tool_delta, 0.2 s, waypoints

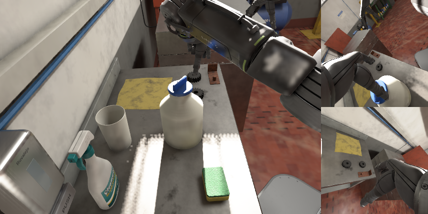R 313 289 738, 0 100 0, -66 0 75, 81, tips 13 -10 103, 18 89 104, 3 90 105, -11 90 102, -24 88 86. L 83 302 530, -1 100 0, -43 0 -90, 81, tips 12 11 103, 20 -88 105, 6 -90 105, -8 -34 55, -18 -33 50. Camera 622, -7 65 76, 99 11 0

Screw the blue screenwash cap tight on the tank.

R500501500500500500500 L517498496500501500500t500500501i499498499m500500500r500500500l500500500
